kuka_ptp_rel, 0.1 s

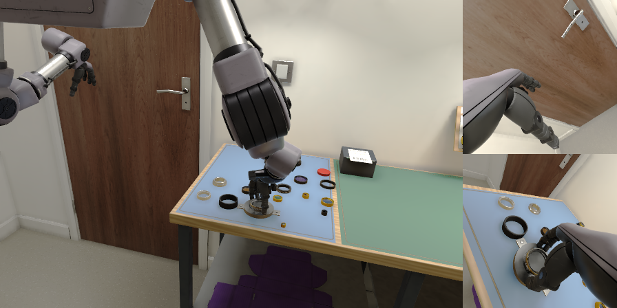R joints -37 30 103 51 -33 -40, 231 -371 27, 0 -2 -100, 86 50 -1, 65, tips 15 7 124, 24 87 125, 5 87 125, -11 40 66, -27 38 59. L joints -13 8 128 -11 -68 2, 419 353 270, 17 30 -94, -98 -2 -18, 96, tips 15 12 123, 26 -105 124, 5 -106 125, -16 -106 122, -40 -102 103. Torso joints 717. Base. Camera -592 -474 544, 89 21 -40, 25 -97 5

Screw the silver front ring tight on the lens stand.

R: PTP_REL {A1 3.21, A2 1.44, A3 -2.24, A4 6.08, A5 -8.28, A6 -12.42}
R: GRIP(64.3)
R: SET_middle({middle_x 0.0, middle_y -1.7, middle_z -0.3})
L: PTP_REL {A1 -0.03, A2 0.13, A3 0.02, A4 0.05, A5 -0.01, A6 0.08}
